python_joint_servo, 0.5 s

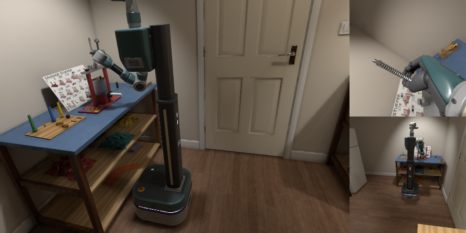R joints 19 13 -26 127 -64 -95 136, 528 -230 1157, 97 -26 -1, -26 -96 -5, 10, tips 15 33 124, 25 58 126, 7 59 125, -10 43 56, -22 42 51. Torso joints 742. Base. Camera -496 1119 1349, 28 -86 -43, -96 -27 -7
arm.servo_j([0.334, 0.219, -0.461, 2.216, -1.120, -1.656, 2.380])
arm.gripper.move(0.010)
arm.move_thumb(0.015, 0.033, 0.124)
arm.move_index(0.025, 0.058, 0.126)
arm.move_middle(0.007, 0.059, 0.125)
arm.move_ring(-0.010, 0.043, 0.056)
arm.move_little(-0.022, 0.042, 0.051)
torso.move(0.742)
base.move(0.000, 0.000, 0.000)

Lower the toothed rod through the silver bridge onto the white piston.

arm.servo_j([0.304, 0.222, -0.464, 2.203, -1.131, -1.641, 2.418])
arm.gripper.move(0.000)
arm.move_thumb(0.021, 0.057, 0.115)
arm.move_index(0.022, 0.046, 0.121)
arm.move_middle(0.006, 0.048, 0.120)
